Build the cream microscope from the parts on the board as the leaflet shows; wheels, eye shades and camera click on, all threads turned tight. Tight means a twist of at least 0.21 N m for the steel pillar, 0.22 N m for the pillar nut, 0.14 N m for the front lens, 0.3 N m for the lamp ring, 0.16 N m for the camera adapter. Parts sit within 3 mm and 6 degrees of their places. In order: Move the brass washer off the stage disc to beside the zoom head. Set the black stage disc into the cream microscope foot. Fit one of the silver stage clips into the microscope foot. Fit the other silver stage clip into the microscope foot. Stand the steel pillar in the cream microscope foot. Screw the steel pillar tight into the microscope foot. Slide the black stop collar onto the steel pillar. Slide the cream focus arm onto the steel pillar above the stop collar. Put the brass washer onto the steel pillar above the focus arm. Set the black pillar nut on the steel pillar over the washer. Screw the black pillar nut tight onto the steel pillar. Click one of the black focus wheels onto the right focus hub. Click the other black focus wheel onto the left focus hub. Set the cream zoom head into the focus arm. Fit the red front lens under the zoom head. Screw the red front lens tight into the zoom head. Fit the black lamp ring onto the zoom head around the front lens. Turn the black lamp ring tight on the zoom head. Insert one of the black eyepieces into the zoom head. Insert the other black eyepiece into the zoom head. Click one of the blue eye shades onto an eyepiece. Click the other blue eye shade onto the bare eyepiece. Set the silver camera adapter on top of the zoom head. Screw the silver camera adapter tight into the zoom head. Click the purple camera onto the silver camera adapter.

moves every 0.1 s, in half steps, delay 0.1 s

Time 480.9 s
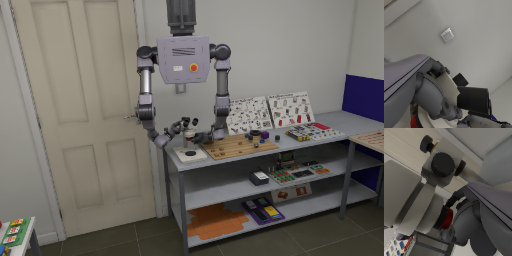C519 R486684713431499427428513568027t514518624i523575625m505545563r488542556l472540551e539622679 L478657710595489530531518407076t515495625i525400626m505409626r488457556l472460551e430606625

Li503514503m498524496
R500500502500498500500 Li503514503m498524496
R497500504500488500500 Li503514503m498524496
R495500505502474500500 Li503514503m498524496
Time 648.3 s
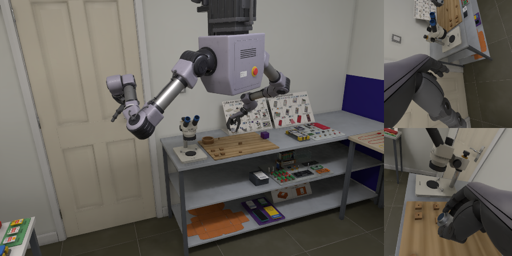C519 R558671726483593468404491526028t515524625i522566626m505567625r488543556l472540551e627591678 L401609603458591506441477423096t515512623i526394624m505394625r484394622l460398603e442591520

R391438494461510512500
R391438494461508512500
R395440495462508515500
R391438494462510515500
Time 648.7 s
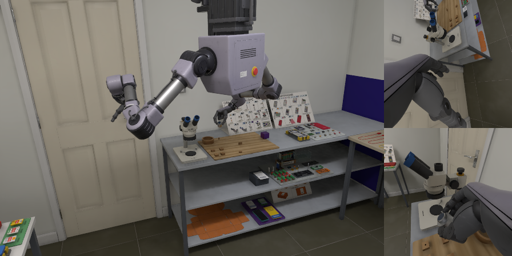C519 R533656724472578444407491535028t515524625i522566626m505567625r488543556l472540551e613600681 L401609603458591506441477423096t515512623i526394624m505394625r484394622l460398603e442591520

R391438492463510513500
R393440493461508512500
R391438492460508514500
R393440493462510515500
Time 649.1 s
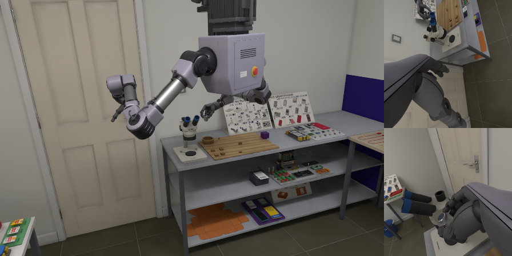C519 R509642721461555426410494543028t515524625i522566626m505567625r488543556l472540551e596606683 L401609603458590506441477423096t515512623i526394624m505394625r484394622l460398603e442591520

R396444491463510513500
R408462492467508512500
R428486494476506509500
R460512496487504505500
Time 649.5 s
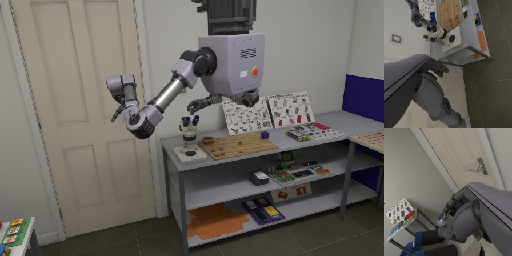C519 R488631719452530418413498550028t515524625i522566626m505567625r488543556l472540551e579609682 L401609603458590506441477423096t515512623i526394624m505394625r484394622l460398603e442591520

R488526500496502501500
R500520500
hold
hold
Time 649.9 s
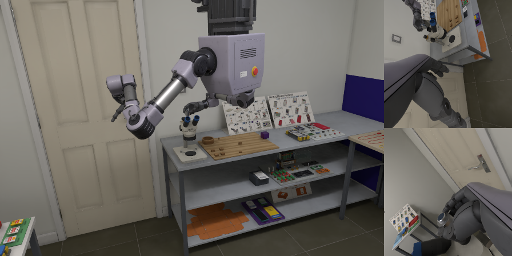C519 R484634718451526417414499551028t515524624i522566626m505567625r488543556l472540551e576609682 L401609603458591506441477423096t515512623i526394624m505394625r484394622l460398603e442591520

hold
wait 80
Rt503518496i499487496l500501500
hold
hold
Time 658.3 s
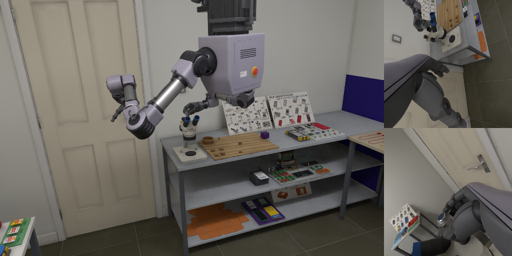C519 R484635718451526417414499551028t515523625i522566626m505567625r488543556l472540551e577609682 L401609603458591506441478423096t515512623i526394624m505394625r484394622l460398603e442591520

hold
hold
hold
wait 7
R500484502
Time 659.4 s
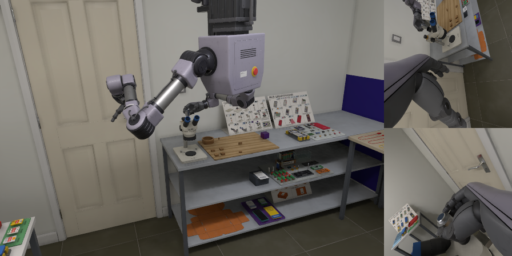C519 R484634718451526417414499551028t515523625i522566626m505566625r488543556l472541551e577609682 L401609603458591506441478423096t515512623i526394624m505394625r484394622l460398603e442591520

R500472502500502498500
R500482502498502498500
R498502500498502500500
R498516502
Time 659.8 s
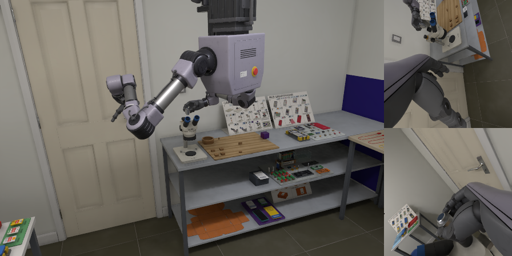C519 R484632719450527418415500552028t515523625i522566626m505566625r488543556l472541551e578609682 L401609603458591506441478423096t515512623i526394624m505394625r484394622l460398603e442591520

R500522500
R500514500
hold
R500500500t501519495i499489496
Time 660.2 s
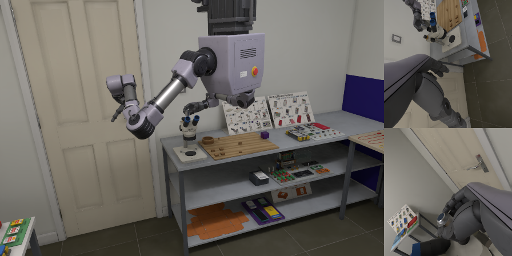C519 R484635719450526418415500552028t515523625i522566626m505566625r488543556l472541551e577609682 L401609603458591506441478423096t515512623i526394624m505394625r484394622l460398603e442591520

hold
hold
hold
hold
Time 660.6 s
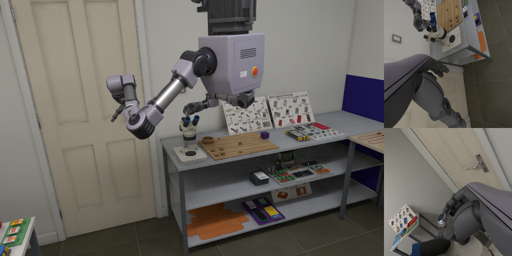C519 R484635719450526418415500552028t514523625i522566625m505566625r488543556l472541551e577609681 L401609603458591506441478423096t515512623i526394624m505394625r484394622l460398603e442591520

hold
hold
hold
hold
hold
hold
hold
hold
hold
hold
hold
Rt503520495i499489497
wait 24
R500502500504500501500
R500504500516500501500
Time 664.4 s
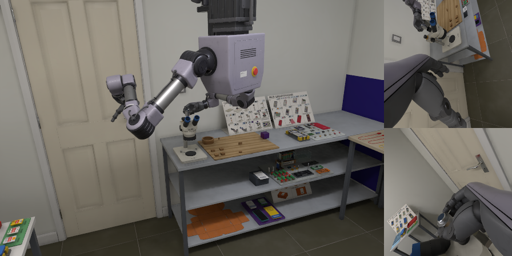C519 R484635719450527418415500552028t515523625i522566625m505566625r488543556l472541551e577609681 L401609603458591506441478423096t515512623i526394624m505394625r484394622l460398603e442591520

R500506498522500500500
R501508496518500500500
R500508498510500502500
R500506498
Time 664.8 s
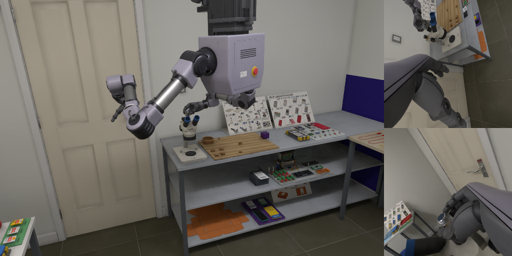C519 R484637718450537422415493552028t515523625i522566625m505566625r488543556l472541551e578610680 L401609603458591506441478423096t515512623i526394624m505394625r484394622l460398603e442591520

hold
R500502498496500499500
R500502500493500496500
R500504502489500496500
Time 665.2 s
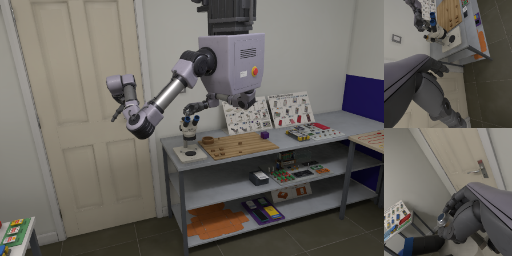C519 R484638718450536421415493552028t515523625i522566625m505566625r488543556l472541551e578610680 L401609603458591506441478423096t515512623i526394624m505394625r484394622l460398603e442591520

R499506506487500495500
R499508506489500496500
R499508504492500498500
R500508502
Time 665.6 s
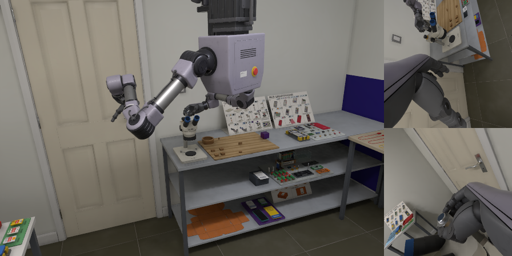C519 R484639719451530419415500552028t515523625i522566625m505566625r488543556l472541551e575609681 L401609603458591506441478423096t515512623i526394624m505394625r484394622l460398603e442591520

R498506502
R500504500
R500500500
Ri499490498
hold
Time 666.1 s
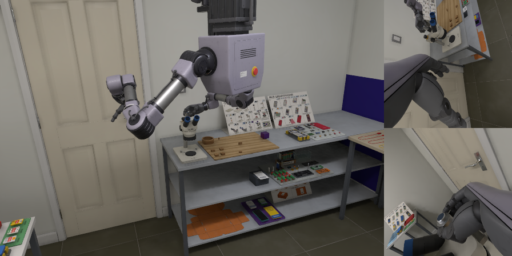C519 R484639719451530418415501552028t515523625i522566626m505566625r488543556l472541551e575609681 L401609603458591506441478423096t515512623i526394624m505394625r484394622l460398603e442591520

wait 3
Rt502519495m500493497
Rt501509498i500495499m500497499
Rt500499500i500501500m500500501
Rm500501500
Ri500501500
Rt500500499i500501500m500501499
Rt500499500i500502500m500502500
Rt500495500i501505500m500505500r500500501l500500501
Rt500492500i501510499m500508500r500499505l500499504
Rt500495500m500508500r500497506l501497505
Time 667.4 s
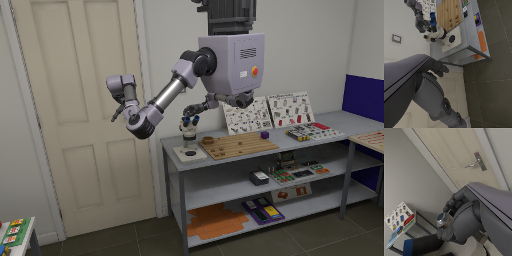C519 R484639719450530418415501552038t515518625i523571626m505571625r488543556l472541551e575609681 L401609603458591506441478423096t515512623i526394624m505394625r484394622l460398603e442591520

Rt500499500r500497507l501498506
Ri500501500r500499505l500498505
Rt500502500r500500504
hold
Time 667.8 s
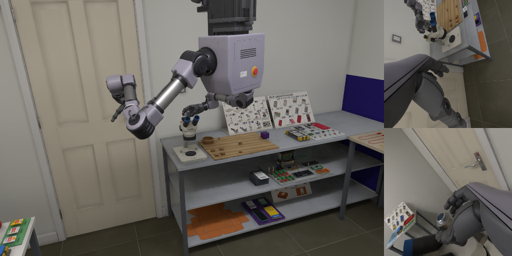C519 R484639719450530418415501552047t515515625i523577625m505577625r489540565l473537559e575609681 L401609603458591506441478423096t515512623i526394624m505394625r484394622l460398603e442591520

Rl500500501
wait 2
R505496507
R511494516
R518488530
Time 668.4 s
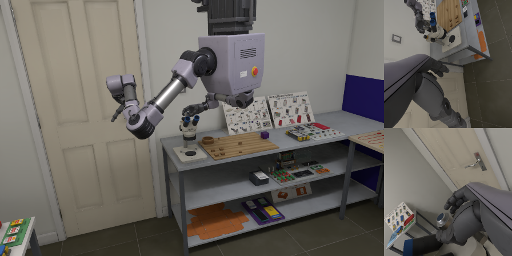C519 R484639720450530418415501552046t515516625i523577625m505577625r489540566l473537560e575609683 L401609603458591506441478423096t515512623i526394624m505394625r484394622l460398603e442591520

R525484540
R525466540
R518438530
R509434514
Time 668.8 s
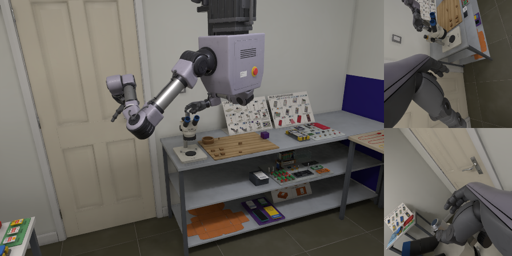C519 R489633728450530418415501552046t515516625i523577625m505577625r489540566l473537560e578604688 L401609603458591506441478422096t515512623i526394624m505394625r484394622l460398603e442591520

R503448505
R500472500
R500488500
hold
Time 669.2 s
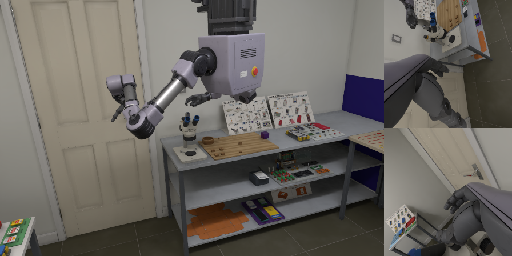C519 R490623729451530418415501552046t515516625i523577625m505577625r489540566l473537560e581604689 L401609603458591506441478422096t515512623i526394624m505394625r484394622l460398603e442591520

hold
hold
B499503501
B496513505
R498502498 B492526511
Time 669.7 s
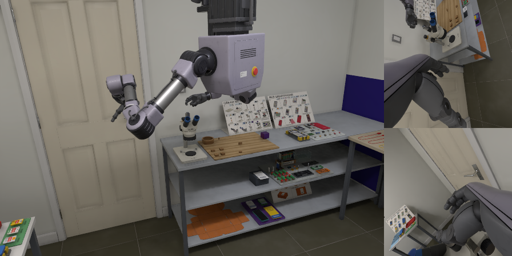C519 R489623728451530418415501552046t515516625i523577625m505577625r489540566l473537560e580603688 L401609602458591506441478422096t515512623i526394624m505394625r484394622l460398603e442591518

B488539516
B484549519
B482555521
B481557523
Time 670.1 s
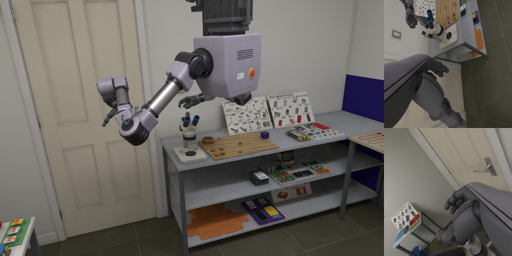C519 R474623708455530416412501547046t515516625i523577625m505577625r489540566l473537560e565604671 L392609578458591504445478420096t515512623i526394624m505394625r484394622l460398603e436591493

B482556523
B484549520
B487541516
B490529512
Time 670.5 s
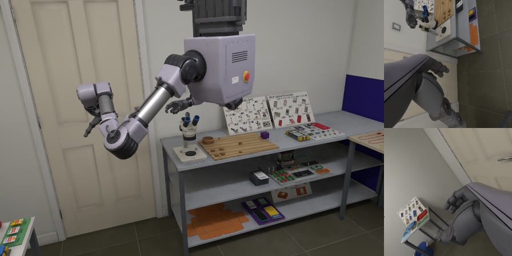C519 R455623681460529413409501542046t515516625i523577625m505577625r489540566l473537560e550604651 L382609545458591501450477416096t515512623i526394624m505394625r484394622l460398603e432591465

B494516507
hold
hold
hold
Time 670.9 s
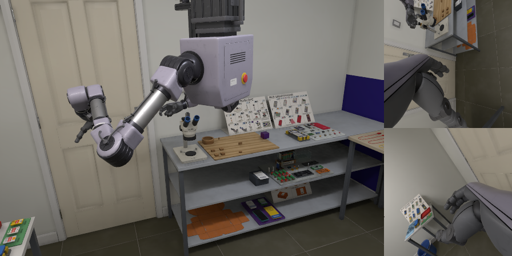C519 R451623674462530412408501540046t515516625i523577625m505577625r489540566l473537560e547604647 L380609537458591500452478415096t515512623i526394624m505394625r484394622l460398603e432591460

hold
hold
hold
R506500509508494502500
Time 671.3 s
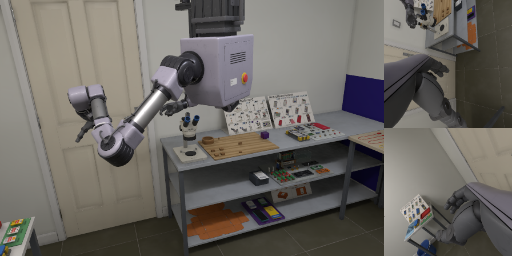C519 R452623674462530412408501540046t515516625i523577625m505577625r489540566l473537560e547604647 L380609537458591500452478415096t515512623i526394624m505394625r484394622l460398603e432591461

R516500522520486504500
R527498540534474505500
R535498550546466505500
R538494555551462508500
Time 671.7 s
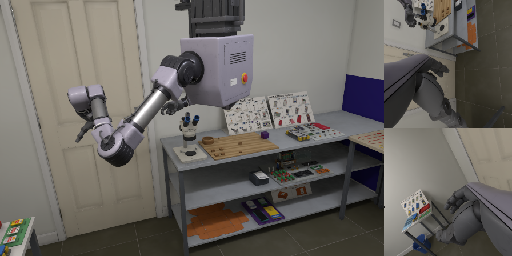C519 R457624682475548416403490523046t515516625i523577625m505578625r489540566l473537560e541597653 L380609537458591500452478415096t515512623i526394624m505394625r484394622l460398603e432591460

R542496553553460509500
R540498553552460506500
R542498553554460507500
R541498551552460506500
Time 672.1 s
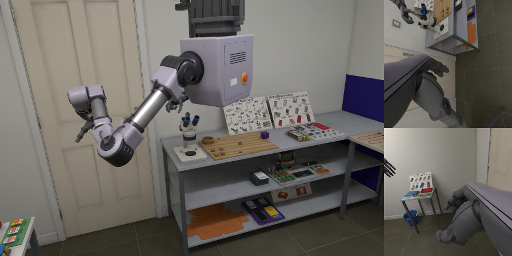C519 R465624693491574433402481492046t515516625i523577625m505578625r489540566l473537560e533587661 L380609537458591500452478415096t515512623i526394624m505394625r484394622l460398603e432591460

R543502549552460506500
R543502549552460506500
R545502550552460506500
R543502551551460508500
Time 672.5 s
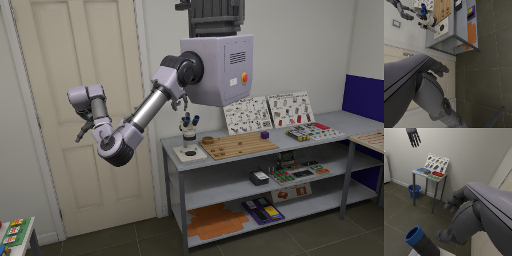C519 R475625705501594466411485457046t515516625i523577625m505578625r489540566l473537560e531582664 L380609537458591500452478415096t515512623i526394624m505394625r484394622l460398603e432591460

R540502547547464508500
R532502535538472506500
R522502523526480503500
R510502512512490500500
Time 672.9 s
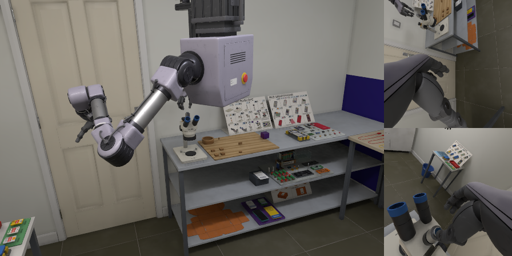C519 R483626716500600497425498434046t515516625i523577625m505578625r489540566l473537560e534582664 L380609537458591500452478415096t515512623i526394624m505394625r484394622l460398603e432591460

hold
hold
hold
hold
hold
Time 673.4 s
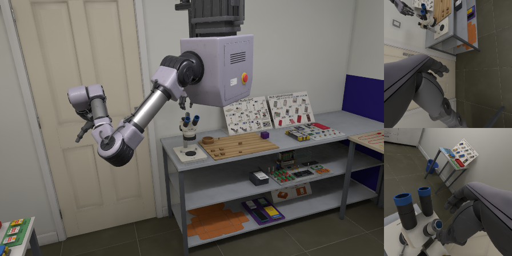C519 R484626717500600500427500432046t515516625i523577625m505578625r489540566l473537560e534582664 L380609537458591500452478415096t515512623i526394624m505394625r484394622l460398603e432591460

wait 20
R500514500
R500530500
R500540498
R500542500
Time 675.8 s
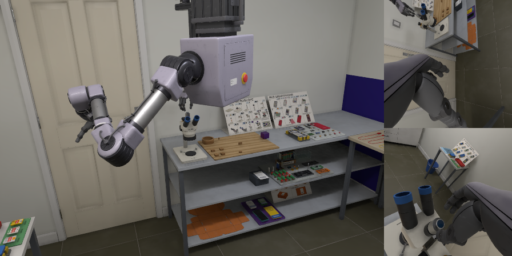C519 R484630717500600500427500432046t515516625i523577625m505578625r489540566l473537560e533583663 L380609537458591500452478415096t515512623i526394624m505394625r484394622l460398603e432591460

R500540500
R500532500
R500520500
hold
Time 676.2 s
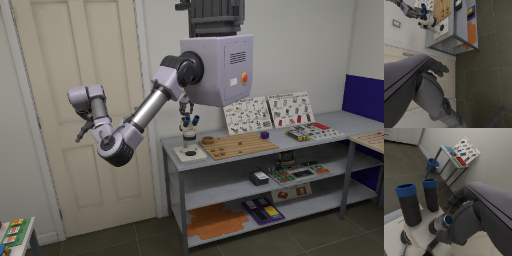C519 R484639717500600500427500432046t515516625i523577625m505578625r489540566l473537560e530583663 L380609537458591500452478415096t515512623i526394624m505394625r484394622l460398603e432591460

hold
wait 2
R502500502
hold
R502498502
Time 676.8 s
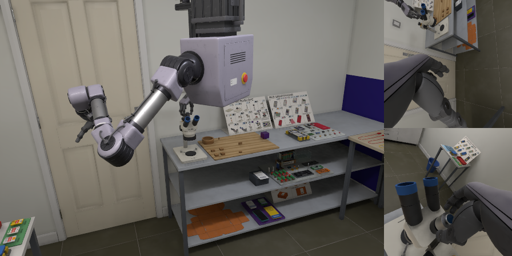C519 R484639717500600500427500432046t515516625i523577625m505578625r489540566l473537560e530583663 L380609537458591500452478415096t515512623i526394624m505394625r484394622l460398603e432591460

hold
hold
hold
R500502500500498500500t500503500i500498500m500498500
Rt500506500i499494500m500494500
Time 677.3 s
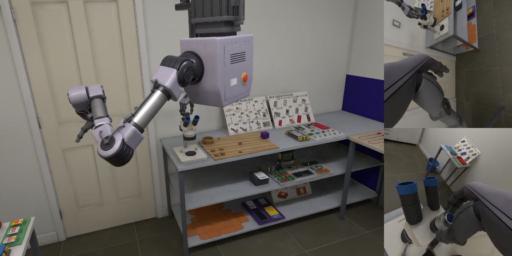C519 R484639717500600500427500431046t515517625i523577625m505577625r489540566l473537560e530583663 L380609537458591500452478415096t515512623i526394624m505394625r484394622l460398603e432591460

R500502500500500502500t500509500i499491500m500491500
R500502500500504502500t500501500i500499500m500499500
R500500500500508500500t500512498i500495499m500495499r500500499l500500499
R500500500500516500500t500501500i500498500m500498500r500500501l500501500
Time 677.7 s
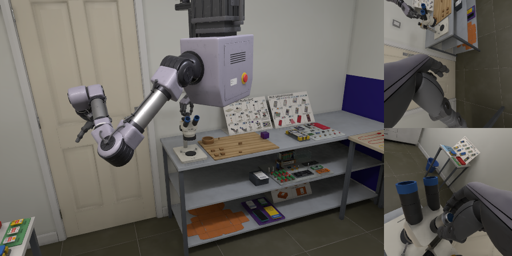C519 R484639717500600500425500433033t515523624i523571625m505572625r489540566l473537559e531583663 L380609537458591500452478415096t515512623i526394624m505394625r484394622l460398603e432591460

R500500500500536500500t500504500i500496500m500495500l500501500
R498502500500560500500t500503499i500499500m500498500r500500501
R500502500500584500500t502521494i499492498m500492497r500500498l500500498
R500500498500600500500t504534487i499485495m500485494r500500497
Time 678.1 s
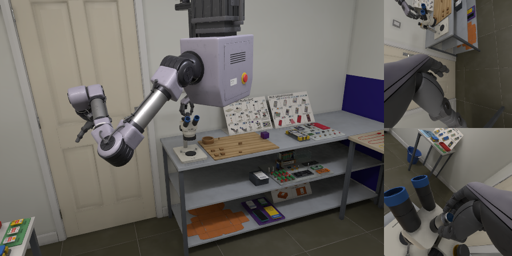C519 R484639717501600500404501471028t515526624i522569625m505569625r489540566l473538559e547593658 L380609537458591500452478415096t515512623i526394624m505394625r484394622l460398603e432591460

R498500498500604502500t504534486i499483494m500484493r500500497l500500498
R496500499502606502500t504532488i499482495r500500497l500500498
R496500499502608502500t504530489i499484496m500484494r500500497l500500498
R496500501502606502500t504528490i499485496m500486495r500500497l500500498
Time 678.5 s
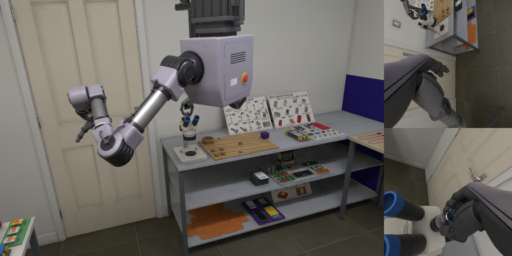C519 R484639717501600500412501548026t514527624i522568625m505568625r489540562l473538556e558603647 L380609537458591500452478415096t515512623i526394624m505394625r484394622l460398603e432591460

R497500504502604502500t504525492i499487497m500488496r500500497l500500498
R497500504502606500500t504521493i499490497m500490496r500501497l500500498
R499500504500608498500t503518495i499491498m500492497l500501498
R499500504500608498500t503516496i499492498m500493498r500501498l500501498
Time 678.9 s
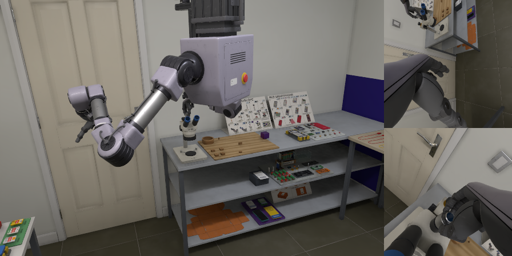C519 R484639717499600499474501596026t515527624i522568625m505568625r488541558l473538554e544611636 L380609537458591500452477415096t515512623i526394624m505394625r484394622l460398603e432591460

R499500504500606498500t502515496i499493498m500494498r500501498l500501498
R499500504500608498500l500501498
R499500504501606496500t502517495r500501499
R502500502501604496500t503520494i499492498m500493497r500501499
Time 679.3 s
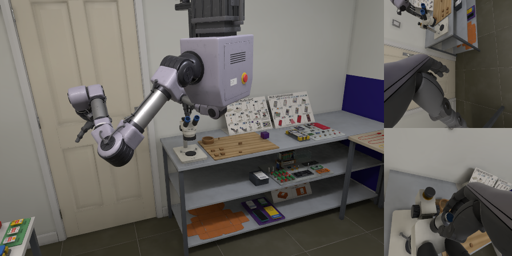C519 R484639718498600499550501587027t515525624i522567625m505567625r488542556l472540551e523607634 L380609537457590500452477415096t515512623i526394624m505394625r484394622l460398603e432591460

R502500502501594496500t504523493i499491498m500492497
R502500502501570496500t504526492i499490497m500490496
R502498502500542498500i499489497
hold
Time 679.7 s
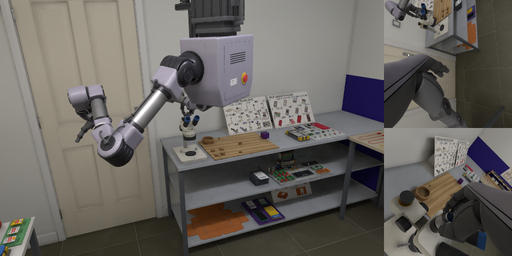C519 R484639718499600500588501548026t514526624i522567625m505567625r488543556l472540551e511598640 L380609537458591500452477415096t515512623i526394624m505394625r484394622l460398603e432591460

Rt504525492
hold
Rt504520494i499492498m500492497
Rt501509498i500496499m500497499
R502500502500496498500t500499500i500501500m500501500
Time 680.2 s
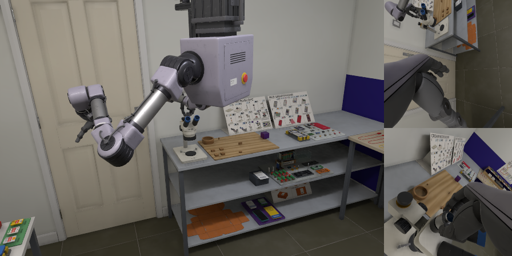C519 R484639718499600500588501548027t515526624i522568625m505568625r488543556l472540551e511597640 L380609537458591500452478415096t515512623i526394624m505394625r484394622l460398603e432591460

hold
R502500502500494500500i500501500m500501500
R500500500500472500500t501500500i500501500m500501500
R500500500500446498500t500499500i500503500m500502500
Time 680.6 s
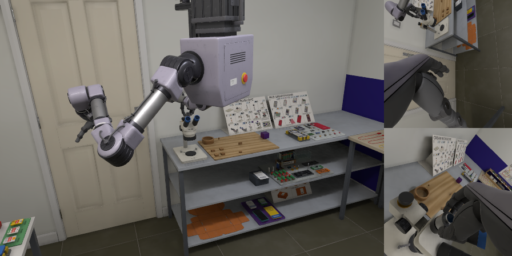C519 R484639718499600500579500562031t515523624i522569625m505569625r488543556l472540551e513600639 L380609537458591500452478415096t515512623i526394624m505394625r484394622l460398603e432591460

R500502498500420498500t500494500i501506500m500506500r500499502l500499502
R500500498500402500500t500494500r500499505l500499504
R500500498500396500500r500498508l500499504
R500500500500394500500t500499500r500498506l500499505
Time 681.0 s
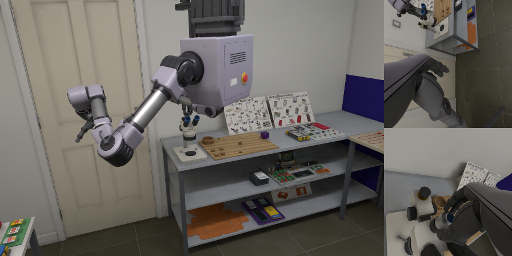C519 R484639718500600500527500596042t515518624i523574625m505575625r488541560l473539555e529610633 L380609537458591500452478415096t515512623i526394624m505394625r484394622l460398603e432591460

R498500498500394502500i500501500r500499505l500499504
R500500498500392502500t500501500
R500498498500394502500r500500502l500499502
R500498498500392502500
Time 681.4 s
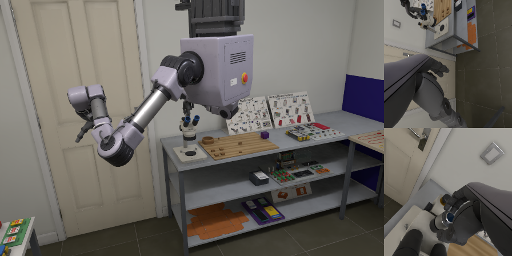C519 R484639717501600500449500586042t515518624i523575625m505575625r489540565l473538559e550610638 L380609537458591500452478415096t515512623i526394624m505394625r484394622l460398603e432591460

R500498498500392502500l500500501
R502498500498390502500
R502498500497394504500
R502498500497394504500
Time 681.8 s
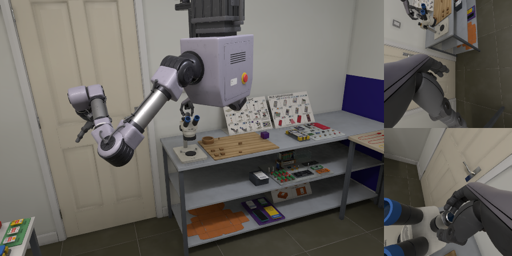C519 R484639717501600501403501522042t515518624i523575625m505575625r489540566l473538560e558600651 L380609537458591500452478415096t515512623i526394624m505394625r484394622l460398603e432591460

R502498502498392502500
R499496504498396500500
R498496500498404502500
R498496498498420502500
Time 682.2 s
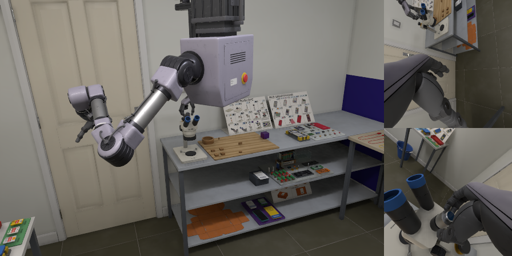C519 R484639717500600501414500448042t515518624i523575625m505575625r489540566l473538560e539588661 L380609537457590500452477415096t515512623i526394624m505394625r484394622l460398603e432591460

R501498496498450500500
hold
R500500498498496498500
hold
